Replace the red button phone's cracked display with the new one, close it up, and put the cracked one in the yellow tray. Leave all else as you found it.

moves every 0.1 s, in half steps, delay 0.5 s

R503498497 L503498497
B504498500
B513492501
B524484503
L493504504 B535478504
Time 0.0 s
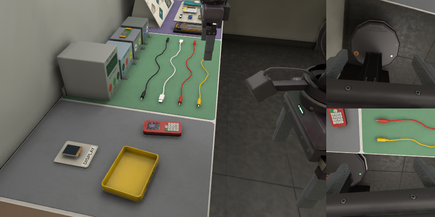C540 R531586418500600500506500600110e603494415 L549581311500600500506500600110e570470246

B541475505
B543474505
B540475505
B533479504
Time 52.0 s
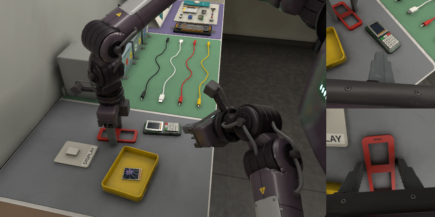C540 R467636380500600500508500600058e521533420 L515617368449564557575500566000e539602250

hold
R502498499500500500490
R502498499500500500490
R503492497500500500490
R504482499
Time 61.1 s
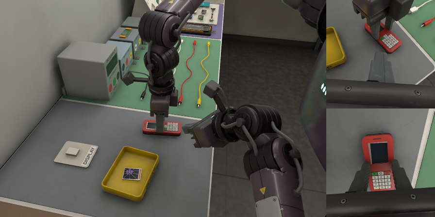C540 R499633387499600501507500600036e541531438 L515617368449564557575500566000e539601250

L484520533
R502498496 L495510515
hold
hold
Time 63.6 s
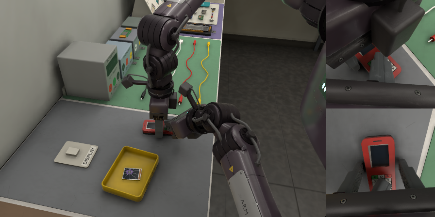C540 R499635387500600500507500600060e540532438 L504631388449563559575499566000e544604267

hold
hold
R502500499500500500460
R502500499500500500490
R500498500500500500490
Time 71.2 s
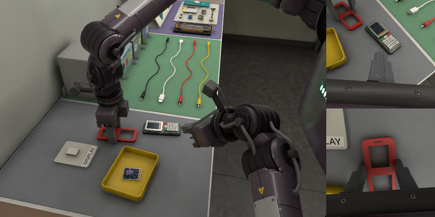C540 R466636381500600500509500600047e520533419 L515617369449564557575500566000e539602250

R580500518500498500500e551502540
R553500512
R527498503
hold
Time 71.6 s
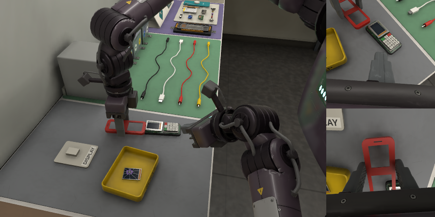C540 R475629383500600500508500600055e527530427 L514617369449564557575500566000e539602250

hold
hold
hold
hold
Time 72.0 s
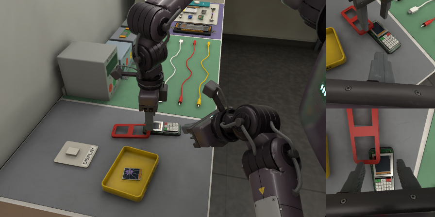C540 R493628388500600500507500600053e540529437 L515617369449564557575500566000e540602250

R483498493505500496506
R463498488509502492500
R442498479515502490500
R434498476518502487500
R443500478514502488500e429496419
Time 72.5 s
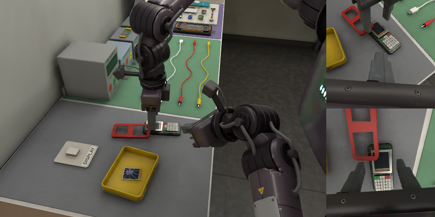C540 R494628388500600500507500600053e540529437 L515617369449564557575500566000e540602250

R461502483509502492500e452494436
R483500493506502498500e474494461
R496498498
hold
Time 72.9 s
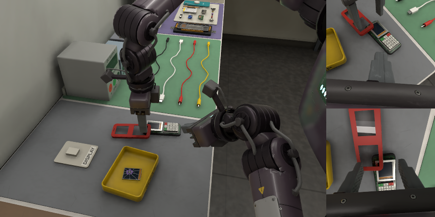C540 R484628385507599508508492599059e524528423 L515617369449564557575500566000e540602250

hold
R503510500
R503518503498502501500
R504520505
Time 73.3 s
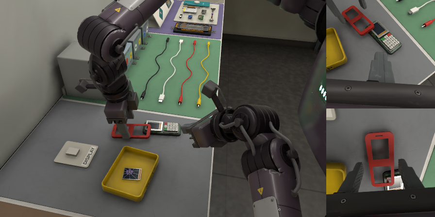C540 R476629382512598514509485598059e518527415 L514617369449564557575500566000e539602250

R504516502
R504512499
R504506499
R503502500
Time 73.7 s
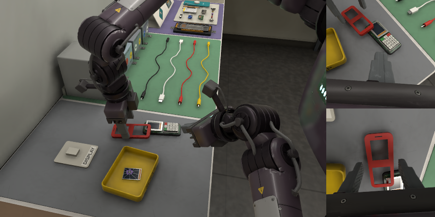C540 R476630382512598514509485598059e518528415 L515617369449564557575500566000e539602250

R502500499
hold
hold
hold
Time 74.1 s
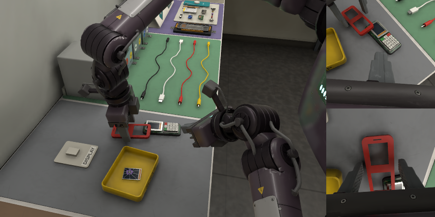C540 R477634383512598513510486599059e518530415 L515617369449564557575500566000e539602250

hold
hold
R503496497
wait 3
R502498499501500502460
R502498499501500502460
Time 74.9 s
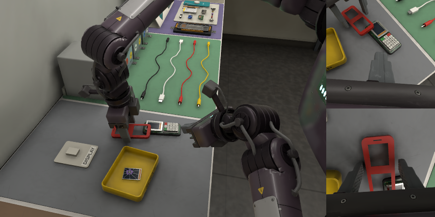C540 R477634383512598513510486599059e518530415 L515617369449564557575500566000e539602250

R502498499500500500460
hold
R502500499500500500490
R503500497500500500490
R500492497500500500490
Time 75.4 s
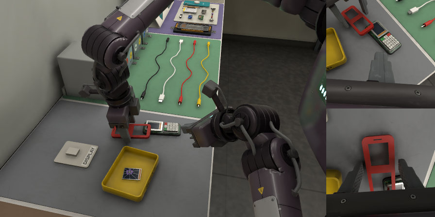C540 R477634383511598514510485598059e518530415 L515617369449564557575500566000e539602250

R496480498498500501500
R476476494491498508500
R448486489482496516500
R441502490482496516500
R462520493488498511500e500512503
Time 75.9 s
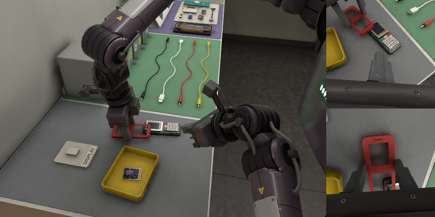C540 R477634383511598513510486598047e518530415 L515617369449564557575500566000e539602250

R482524495492498507500e496508495
R496520495e496508495
R503512497e496508495
Re496506495
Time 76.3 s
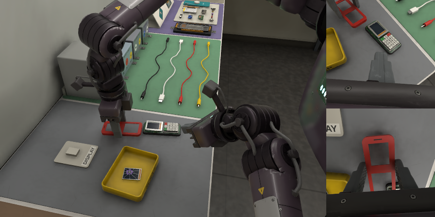C540 R467631382503600503508497600047e520530418 L515617369449564557575500566000e539602250

hold
hold
hold
R502500499500502500510
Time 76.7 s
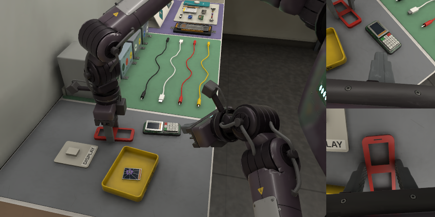C540 R465636381500600500507500600047e519531418 L515617369449564557575500566000e539602250

R502500499500502500506
R503500500500500500500
hold
hold
hold
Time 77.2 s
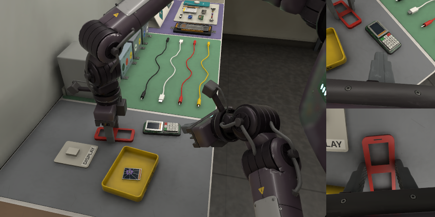C540 R465636381500600500507500600047e519531418 L515617369449564557575500566000e539602250

R503490497
R502478499
R517468501
R543464507
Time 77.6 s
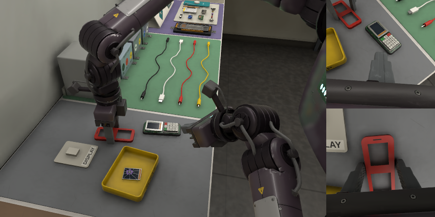C540 R465636381500600500508500600053e519531418 L515617369449564557575500566000e539602250

R567470513
R581484517
R587496517
R583500516e548496540
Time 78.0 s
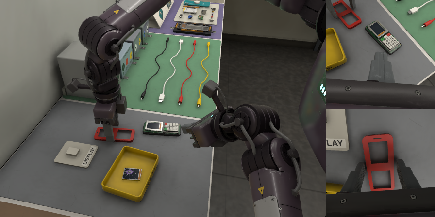C540 R466632381500600500508500600053e521530420 L515617369449564557575500566000e539602250

R567500513
R549498508
R530498503
R513498502
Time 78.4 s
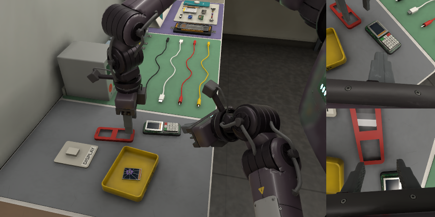C540 R481629385500600500508500600053e529528428 L515617369449564557575500566000e539602250

hold
hold
hold
R504512499500502500492
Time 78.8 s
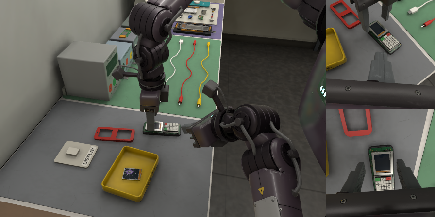C540 R494629387500600500508500600053e539528436 L515617369449564557575500566000e540603250

R504524502500504500500
R503522500
R502514499
hold
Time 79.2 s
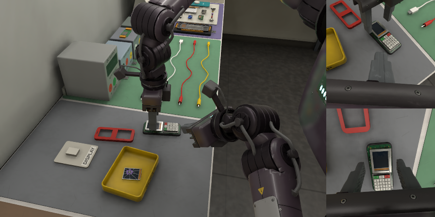C540 R494629388500600500508500600053e540528437 L515617369449564557575500566000e540602250

hold
hold
hold
hold
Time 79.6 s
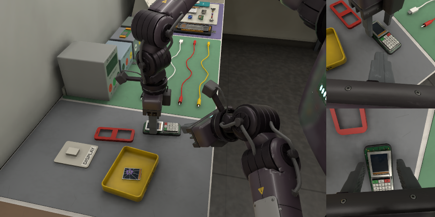C540 R494633388500600500509500600045e539530436 L515617369449564557575500566000e540602250

R502500499500502500460
R502500499500502500460
R503498497500500500460
hold
R502498499501500502490
R502498499501500502490
R502496499500500500490
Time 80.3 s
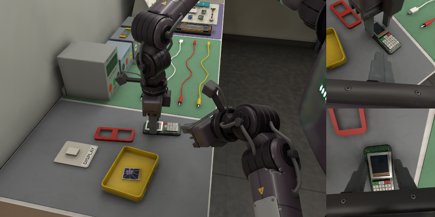C540 R494634388500600500510500599045e539530436 L515617369449564557575500566000e540602250

R502494499
R502492499500498500500
R500490497500496500500
R499490496
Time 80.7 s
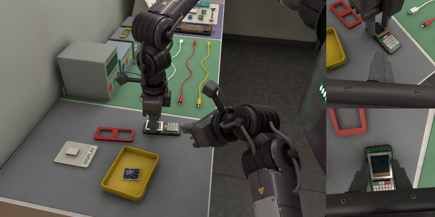C540 R495634388500600500510500599037e539530436 L515617369449564557575500566000e540602250

R499492496500498500500
hold
hold
R502498499
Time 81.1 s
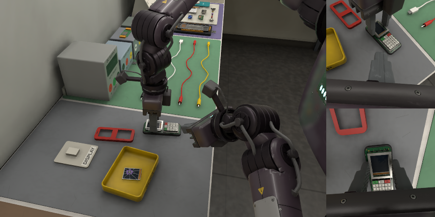C540 R495633388500600500509500600037e539530437 L515617369449564557575500566000e540602250

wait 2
R500502497
R500506497500502500500
R502508499
R502506499
R503504497
